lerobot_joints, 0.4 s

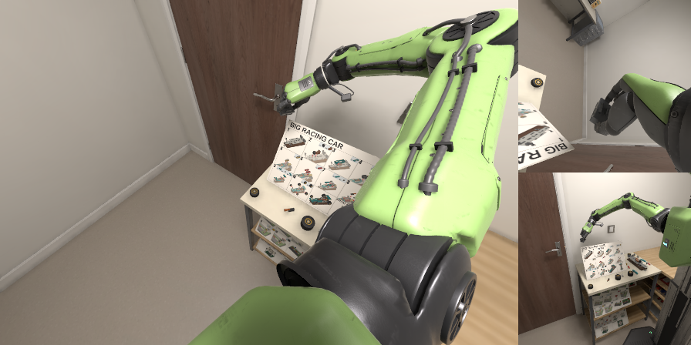R joints -33 111 74 51 45, 519 -490 359, 51 -5 -86, 27 96 11, 26, tips 15 19 124, 15 74 125, 6 45 63, -10 43 56. Torso joints 808. Base. Head -38 52. Camera 109 -47 756, 48 -38 -79, -61 -79 0
{"j1.pos": -33.2, "j2.pos": 111.1, "j3.pos": 74.4, "j4.pos": 50.8, "j5.pos": 45.4, "grip.pos": 27, "thumb_x.pos": 14.5, "thumb_y.pos": 18.8, "thumb_z.pos": 124.3, "index_x.pos": 15.2, "index_y.pos": 74.0, "index_z.pos": 125.3, "middle_x.pos": 6.2, "middle_y.pos": 45.5, "middle_z.pos": 62.7, "ring_x.pos": -10.0, "ring_y.pos": 42.9, "ring_z.pos": 55.6, "t1.pos": 807.6, "forward.pos": 0.0, "left.pos": 0.0, "turn_left.pos": 0.0, "pan.pos": -37.9, "tilt.pos": 52.1}

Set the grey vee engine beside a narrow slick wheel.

{"j1.pos": -33.1, "j2.pos": 111.0, "j3.pos": 74.4, "j4.pos": 50.8, "j5.pos": 45.3, "grip.pos": 11, "thumb_x.pos": 16.4, "thumb_y.pos": 39.0, "thumb_z.pos": 120.2, "index_x.pos": 17.3, "index_y.pos": 53.3, "index_z.pos": 120.4, "middle_x.pos": 6.2, "middle_y.pos": 45.5, "middle_z.pos": 62.6, "ring_x.pos": -10.0, "ring_y.pos": 42.9, "ring_z.pos": 55.5, "t1.pos": 807.6, "forward.pos": -12.2, "left.pos": -1.0, "turn_left.pos": 9.3, "pan.pos": -37.9, "tilt.pos": 52.1}
